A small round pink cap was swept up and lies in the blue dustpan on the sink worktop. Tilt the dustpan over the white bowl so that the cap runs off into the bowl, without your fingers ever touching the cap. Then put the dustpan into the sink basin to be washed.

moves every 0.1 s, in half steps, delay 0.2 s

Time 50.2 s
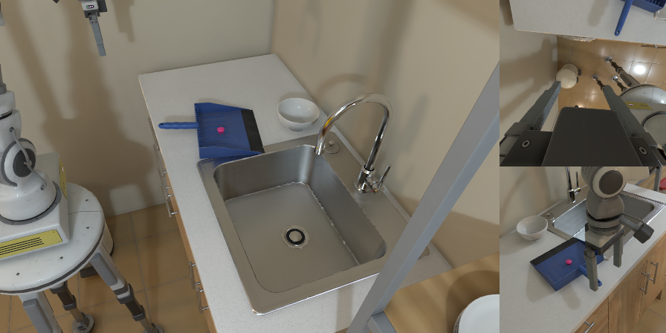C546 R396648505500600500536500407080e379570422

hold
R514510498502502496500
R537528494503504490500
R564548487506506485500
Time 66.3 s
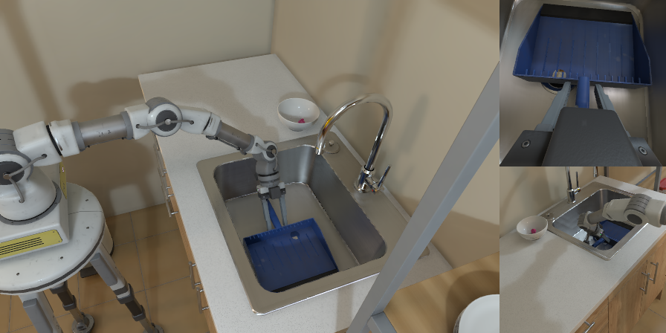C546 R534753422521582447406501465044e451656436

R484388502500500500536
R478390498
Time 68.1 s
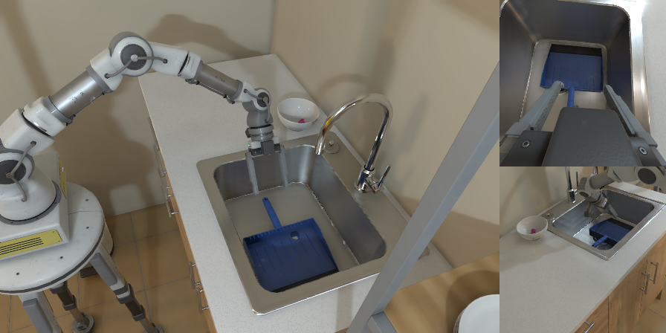C546 R525707421520582446406500465080e439614437

done
